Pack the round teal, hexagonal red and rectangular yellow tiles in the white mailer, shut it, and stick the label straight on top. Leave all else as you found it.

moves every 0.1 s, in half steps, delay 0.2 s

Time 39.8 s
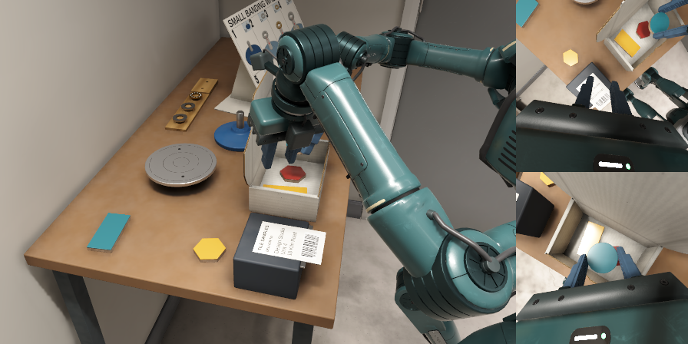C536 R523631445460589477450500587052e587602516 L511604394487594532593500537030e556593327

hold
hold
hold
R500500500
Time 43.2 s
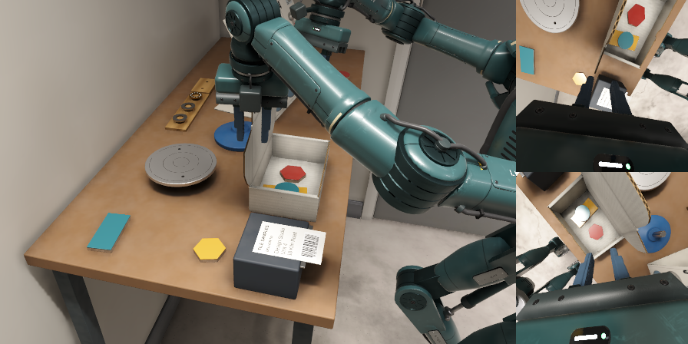C536 R529604468480595477418497558030e592588522 L500603412500599514599501489030e550579355

R447496539518468488500e478454448 L491498512496510501500
R433502540516468490500e463466426 L497502505498504500500
R436504533515472493500
R450502526511478493500
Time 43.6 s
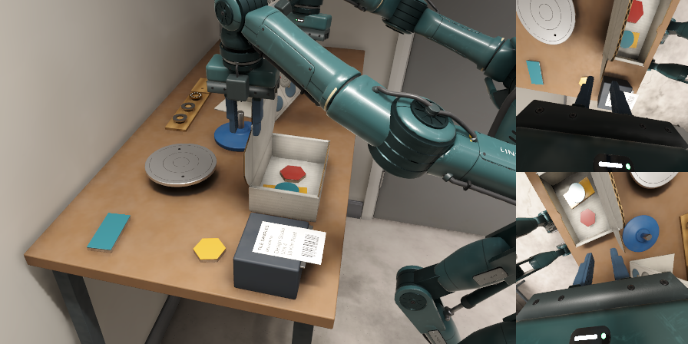C536 R521602477493599486407499536030e589579515 L497602416502600509597500477030e551575368

R473502514507488496500 L500498500
hold
hold
hold
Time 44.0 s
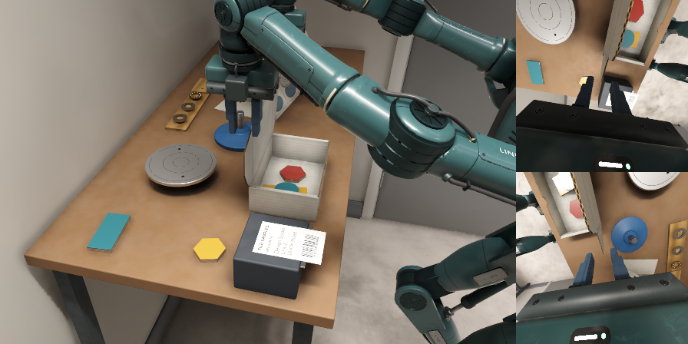C536 R512602481499600491403501523030e582575500 L497602415502600508597500477030e551575368

R500518498 L502518502
R499538496 L502538502
R499556496 L501554504
R499562496 L503560503
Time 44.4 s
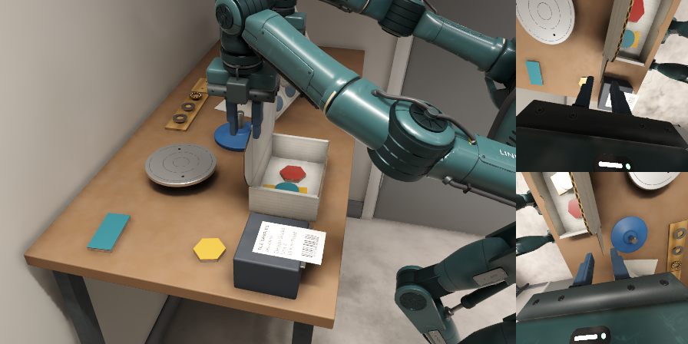C536 R513605481498600492403500523030e582576500 L497605416502600508597500477030e550576367

R499552496 L503552505
R499538496 L501538504
R502520498 L500520502
hold
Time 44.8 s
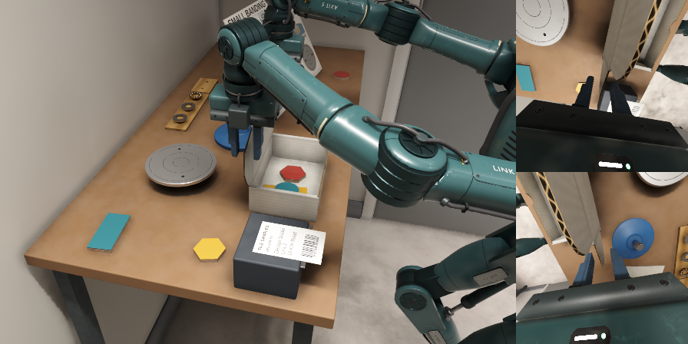C536 R512616481498600492403500523030e582582505 L498616416502600508597500477030e549583363

R500500500
R500500500498498500497 L500498500500500500497
hold
R500500500500500500497 L500500500500500500497
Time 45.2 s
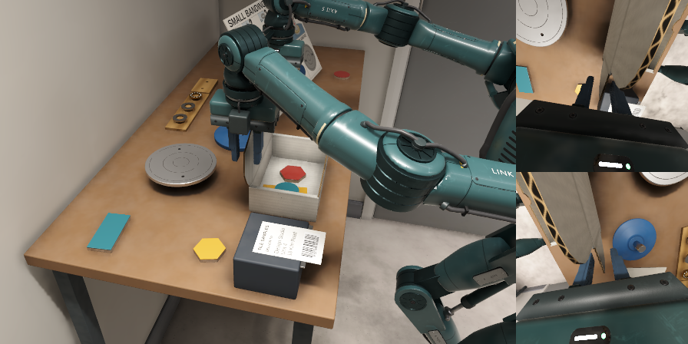C536 R512618480498600492403500523030e582584506 L498618417502600508597500477029e548584362

hold
R500500500500500500497 L500500500500500500497
hold
R500500500500500500497 L500500500500500500497
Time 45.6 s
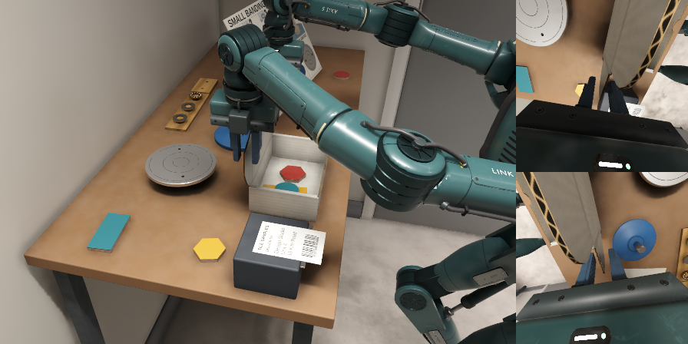C536 R512618480498600491403500523022e582584506 L498618417502600508597500477021e548584362

hold
R500500500500500500497 L500500500500500500497
hold
R500500500500500500497 L500500500500500500497
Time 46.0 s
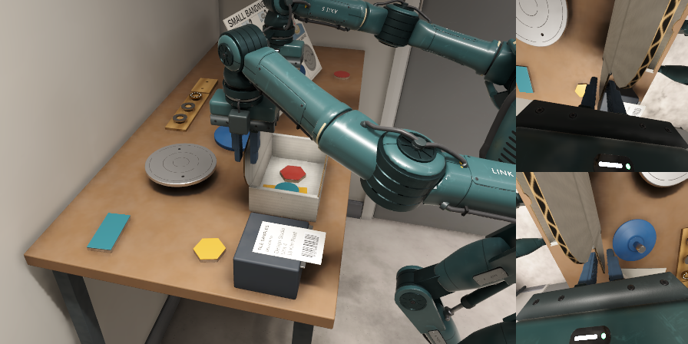C536 R512618480498600491403500522016e582584506 L498618417502600508597500477015e548584362

hold
R500500500500500500497 L500500500500500500497
hold
R500500500500500500497 L500500500500500500497
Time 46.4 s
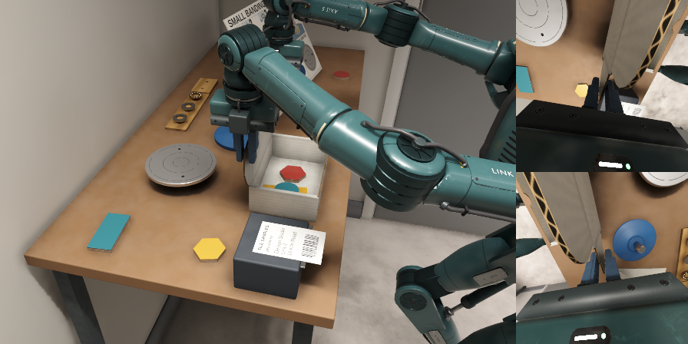C536 R512618480498600491403500522009e582584506 L498618417502600508597500477009e548584362

hold
R500500500500502500497 L502500500500498500497
R502500500500512500500 L504500501500488500500
R506500499500522500500 L506500501500478500500
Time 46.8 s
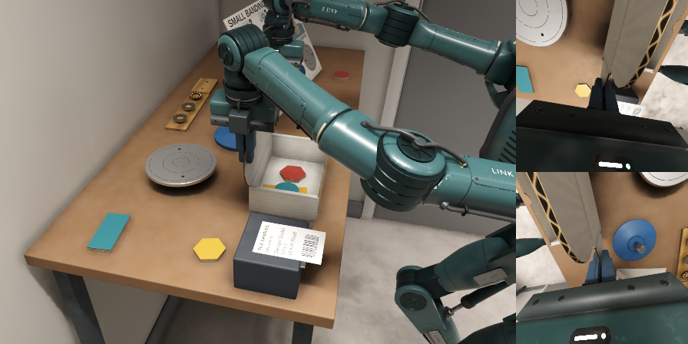C536 R512618480498600491403500523003e582584506 L498618417502600508597500477003e548584362

R507500496500530502507 L508500500500470500507
R509500496500536502500 L510500500500464500500
R509500494500538500500 L512500499500462500500
R509500494500538500500 L513500501500462500500
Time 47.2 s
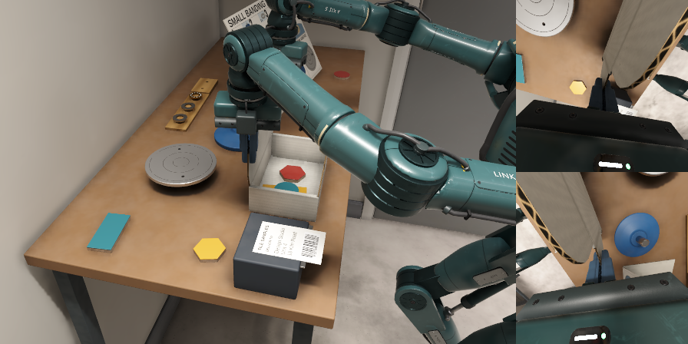C536 R514618480496600492408500540002e583584508 L499618417500600509600500495002e548584360

R509500494500538500500 L511500502500462500500
R508500492500538500500 L511500504500462500500
R506500492500538500500 L509500504500462500500
R506500490500538500500 L509500504500462500500
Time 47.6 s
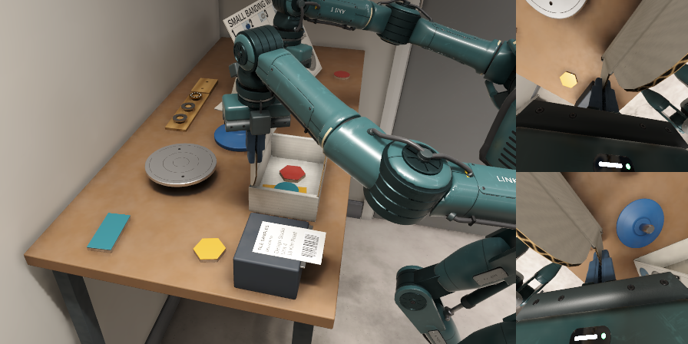C536 R516618479494600493423500564003e585584511 L502618417498600508597500523002e548585357

R506500490500538500500 L510500506500462500500
R506500490500538500500 L510500506500462500500
R506500490500538500500 L510500506500462500500
R506498490500538500500 L508500506500462500500
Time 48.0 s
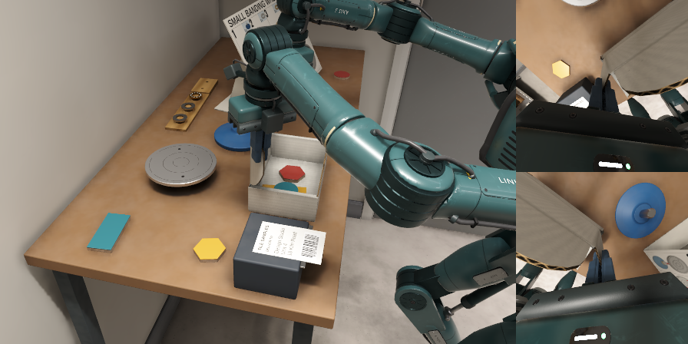C536 R517618477493600495445500583003e586584512 L504618418495600508587500550002e549585355

R504498489500536500500 L508500506500462500500
R504500489500536500500 L508500506500462500500
R504500489500538500500 L508500508500462500500
R502500489500538500500 L506500509500462500500
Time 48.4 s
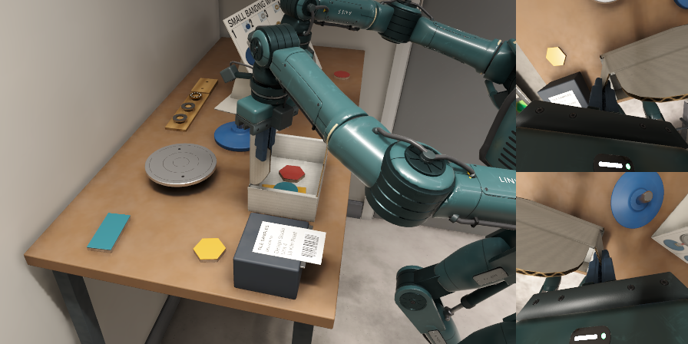C536 R518618475492600497466500594003e586584512 L505618419493600507572500570002e549584355

R500498490500538500500 L506500509500464500500
R502498489500538502500 L506500509500464500500
R502500489501538504500 L506500509500462502500
R502500489501538506500 L506500509501462504500
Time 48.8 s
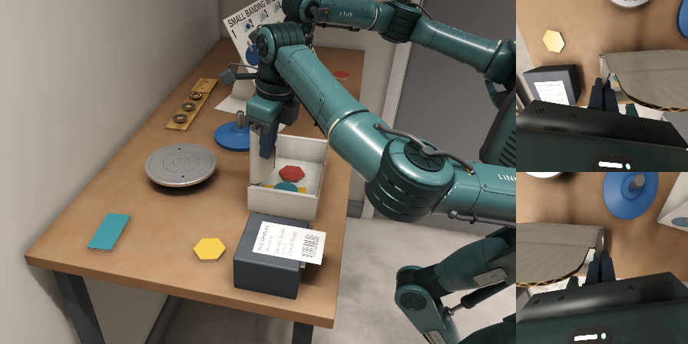C536 R519618472491600499498501600003e585583511 L507618421492600504546500589002e549584356

R504502489502536508500 L508504508502464508500
R508506490503530514500 L512506506505468511500
R514510491503520524500 L519510502507478521500
R521514491506512534500 L524514497509488531500
